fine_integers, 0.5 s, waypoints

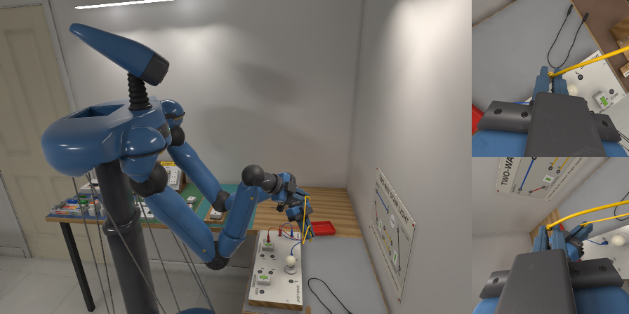R 579 -129 368, 80 25 -54, -29 -63 -72, 10. L 615 -91 178, 31 -48 -82, -83 -55 1, 10. Base. Camera 332 -1032 888, 2 93 -36, 100 -4 -6
57912,-12854,36824,-21788,8386,-10007,1008,61522,-9076,17750,24225,-12982,7514,1008,0,0,0

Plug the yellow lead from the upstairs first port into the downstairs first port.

50491,-12732,24465,-26328,6456,-9865,4,57934,-4097,16707,23873,-13558,7356,0,5,-3,-1
